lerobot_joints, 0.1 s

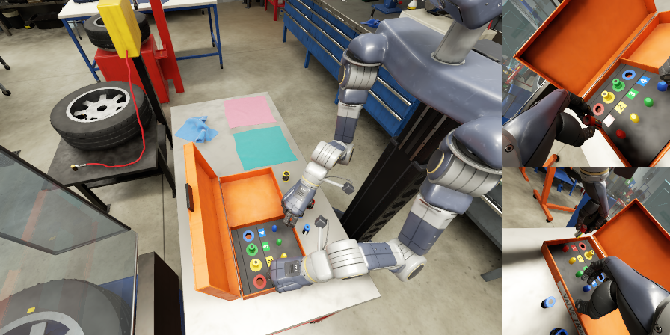R joints -71 20 27 107 -16 -88 6, 378 91 119, 0 0 -100, 86 51 0, 38, tips 15 21 125, 24 73 125, 6 73 125, -10 40 66, -22 39 60. L joints 47 25 -39 106 29 -90 -15, 485 252 124, -2 1 -100, -95 30 2, 11, tips 15 -32 124, 25 -61 126, 6 -56 124, -10 -43 56, -22 -42 51. Torso joints 625. Base. Camera 609 397 817, -16 -61 -77, -97 26 -1
{"right_j1.pos": -71.1, "right_j2.pos": 20.4, "right_j3.pos": 27.3, "right_j4.pos": 107.3, "right_j5.pos": -16.1, "right_j6.pos": -88.1, "right_j7.pos": 6.2, "right_grip.pos": 39, "right_thumb_x.pos": 14.7, "right_thumb_y.pos": 20.7, "right_thumb_z.pos": 124.6, "right_index_x.pos": 24.0, "right_index_y.pos": 73.1, "right_index_z.pos": 125.2, "right_middle_x.pos": 6.1, "right_middle_y.pos": 73.3, "right_middle_z.pos": 125.3, "right_ring_x.pos": -9.9, "right_ring_y.pos": 40.0, "right_ring_z.pos": 66.1, "right_little_x.pos": -21.6, "right_little_y.pos": 38.7, "right_little_z.pos": 59.6, "left_j1.pos": 47.5, "left_j2.pos": 25.3, "left_j3.pos": -38.7, "left_j4.pos": 106.1, "left_j5.pos": 29.2, "left_j6.pos": -90.2, "left_j7.pos": -14.6, "left_grip.pos": 11, "left_thumb_x.pos": 15.0, "left_thumb_y.pos": -32.4, "left_thumb_z.pos": 124.2, "left_index_x.pos": 24.7, "left_index_y.pos": -61.2, "left_index_z.pos": 125.7, "left_middle_x.pos": 6.3, "left_middle_y.pos": -55.5, "left_middle_z.pos": 124.4, "left_ring_x.pos": -10.2, "left_ring_y.pos": -43.4, "left_ring_z.pos": 55.8, "left_little_x.pos": -21.8, "left_little_y.pos": -41.5, "left_little_z.pos": 50.9, "t1.pos": 624.9, "forward.pos": 0.0, "left.pos": 0.0, "turn_left.pos": 0.0}

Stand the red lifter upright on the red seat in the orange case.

{"right_j1.pos": -75.2, "right_j2.pos": 16.7, "right_j3.pos": 25.0, "right_j4.pos": 109.3, "right_j5.pos": -15.9, "right_j6.pos": -88.2, "right_j7.pos": 10.1, "right_grip.pos": 39, "right_thumb_x.pos": 14.9, "right_thumb_y.pos": 21.2, "right_thumb_z.pos": 124.6, "right_index_x.pos": 23.9, "right_index_y.pos": 73.2, "right_index_z.pos": 125.1, "right_middle_x.pos": 6.0, "right_middle_y.pos": 72.9, "right_middle_z.pos": 125.2, "right_ring_x.pos": -9.9, "right_ring_y.pos": 40.1, "right_ring_z.pos": 66.2, "right_little_x.pos": -21.4, "right_little_y.pos": 38.7, "right_little_z.pos": 59.6, "left_j1.pos": 41.3, "left_j2.pos": 29.5, "left_j3.pos": -38.8, "left_j4.pos": 97.5, "left_j5.pos": 27.7, "left_j6.pos": -83.6, "left_j7.pos": -10.0, "left_grip.pos": 0, "left_thumb_x.pos": 17.6, "left_thumb_y.pos": -48.8, "left_thumb_z.pos": 119.1, "left_index_x.pos": 21.7, "left_index_y.pos": -48.2, "left_index_z.pos": 121.7, "left_middle_x.pos": 6.3, "left_middle_y.pos": -51.5, "left_middle_z.pos": 123.4, "left_ring_x.pos": -10.4, "left_ring_y.pos": -43.7, "left_ring_z.pos": 55.6, "left_little_x.pos": -21.1, "left_little_y.pos": -40.7, "left_little_z.pos": 51.4, "t1.pos": 624.9, "forward.pos": 0.0, "left.pos": 0.0, "turn_left.pos": 0.0}
